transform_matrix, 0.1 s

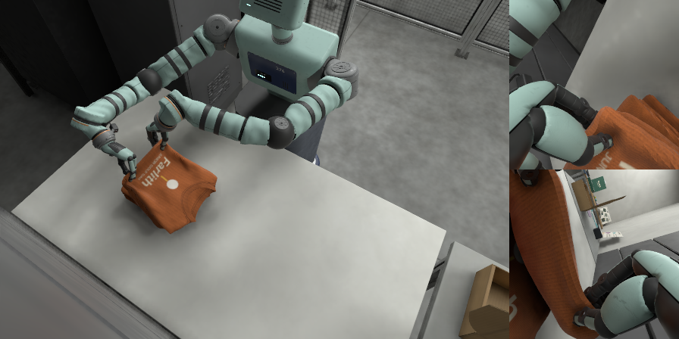R 680 -166 138, 38 38 -84, -16 92 35, 2, tips 12 26 104, 18 40 105, 4 40 107. L 552 -165 139, 30 16 -94, -4 99 15, 2, tips 15 -33 103, 19 -48 106, 8 -47 105. Base. Camera 948 412 1028, -46 -27 -85, -52 85 2
right matrix: -0.913 -0.157 0.376 0.680 -0.002 0.924 0.382 -0.166 -0.408 0.348 -0.844 0.138; gripper: 0.002; thumb: 0.012 0.026 0.104; index: 0.018 0.040 0.105; middle: 0.004 0.040 0.107
left matrix: -0.952 -0.045 0.302 0.552 0.003 0.988 0.155 -0.165 -0.305 0.149 -0.941 0.139; gripper: 0.002; thumb: 0.015 -0.033 0.103; index: 0.019 -0.048 0.106; middle: 0.008 -0.047 0.105
base: 0.000 0.000 0.000

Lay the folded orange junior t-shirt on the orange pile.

right matrix: -0.913 -0.158 0.377 0.681 -0.001 0.924 0.382 -0.176 -0.409 0.348 -0.843 0.129; gripper: 0.000; thumb: 0.019 0.066 0.083; index: 0.013 0.014 0.088; middle: 0.005 0.024 0.096
left matrix: -0.948 -0.047 0.314 0.552 0.005 0.987 0.163 -0.174 -0.317 0.156 -0.935 0.130; gripper: 0.000; thumb: 0.018 -0.065 0.083; index: 0.015 -0.022 0.091; middle: 0.004 -0.035 0.099
